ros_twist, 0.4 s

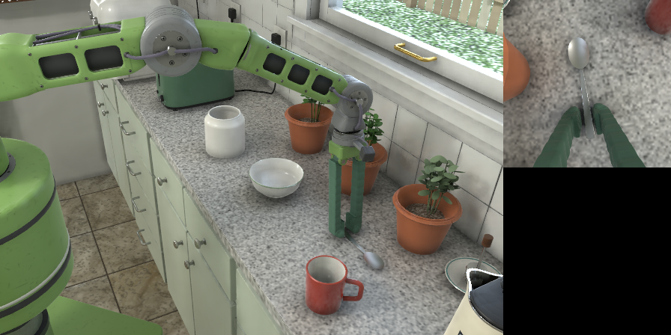R 416 -704 22, -10 -9 -99, -69 72 0, 21. Camera -518 -779 768, 80 26 -54, 32 -95 1

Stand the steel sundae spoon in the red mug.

twist: {linear: {x: 0.000, y: 0.000, z: 0.000}, angular: {x: 0.00, y: 0.00, z: 0.00}}
gripper: {position: 0.000}
